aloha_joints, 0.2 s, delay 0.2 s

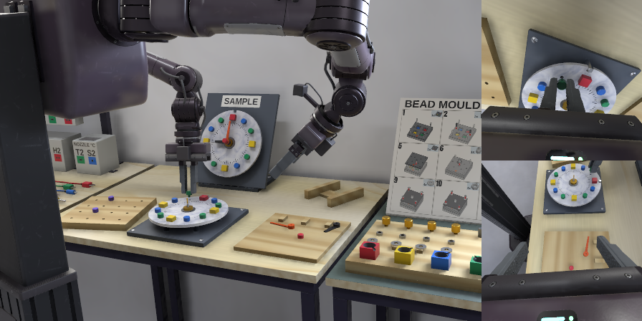R joints 81 61 -104 95 -60 37 13, 410 -189 189, -28 64 -72, 92 40 0, 110. L joints 74 39 -107 94 -64 -1 -3, 399 152 68, -19 -12 -97, 55 -83 0, 14. Torso joints 886. Base. Camera -530 -1083 571, 65 71 -27, 73 -68 -7
[1.291, 0.683, -1.863, 1.634, -1.125, -0.021, -0.058, 0.13, 1.417, 1.056, -1.808, 1.662, -1.043, 0.646, 0.234, 1.00, 0.886, 0.000, 0.000, 0.000]

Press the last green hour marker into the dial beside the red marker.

[1.279, 0.675, -1.869, 1.616, -1.111, -0.025, -0.069, 0.00, 1.417, 1.056, -1.808, 1.661, -1.044, 0.646, 0.234, 1.00, 0.886, 0.000, 0.000, 0.000]
